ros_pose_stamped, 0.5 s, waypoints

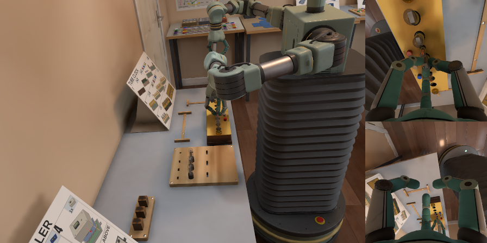R 393 -330 201, 0 0 -100, -71 71 0, 30, tips 0 -23 132, 20 11 133, -20 11 133. L 418 76 86, 1 0 -100, 96 27 1, 10, tips 0 13 145, 12 -7 145, -11 -7 145. Base. Camera 442 1134 732, 11 -83 -54, -99 -6 -11
right_pose: {position: {x: 0.3927, y: -0.3304, z: 0.2008}, orientation: {x: -0.384, y: 0.923, z: -0.001, w: 0.002}}
right_gripper: {position: 0.0300}
right_thumb: {thumb_x: 0.0000, thumb_y: -0.0230, thumb_z: 0.1321}
right_index: {index_x: 0.0199, index_y: 0.0114, index_z: 0.1328}
right_middle: {middle_x: -0.0200, middle_y: 0.0115, middle_z: 0.1328}
left_pose: {position: {x: 0.4178, y: 0.0765, z: 0.0856}, orientation: {x: 0.603, y: 0.798, z: 0.002, w: 0.006}}
left_gripper: {position: 0.0099}
left_thumb: {thumb_x: 0.0000, thumb_y: 0.0125, thumb_z: 0.1450}
left_index: {index_x: 0.0119, index_y: -0.0068, index_z: 0.1452}
left_middle: {middle_x: -0.0107, middle_y: -0.0067, middle_z: 0.1451}
base: {forward: 0.0000, left: 0.0000, turn_left: 0.000}

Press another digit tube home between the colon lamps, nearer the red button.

right_pose: {position: {x: 0.3950, y: -0.3305, z: 0.1999}, orientation: {x: -0.384, y: 0.923, z: -0.002, w: 0.000}}
right_gripper: {position: 0.0301}
right_thumb: {thumb_x: 0.0000, thumb_y: -0.0231, thumb_z: 0.1322}
right_index: {index_x: 0.0196, index_y: 0.0114, index_z: 0.1327}
right_middle: {middle_x: -0.0193, middle_y: 0.0118, middle_z: 0.1327}
left_pose: {position: {x: 0.4173, y: 0.0766, z: 0.0812}, orientation: {x: 0.604, y: 0.797, z: 0.000, w: 0.000}}
left_gripper: {position: 0.0296}
left_thumb: {thumb_x: 0.0000, thumb_y: -0.0152, thumb_z: 0.1265}
left_index: {index_x: -0.0232, index_y: 0.0132, index_z: 0.1149}
left_middle: {middle_x: 0.0235, middle_y: 0.0129, middle_z: 0.1147}
base: {forward: 0.0000, left: -0.0001, turn_left: 0.000}
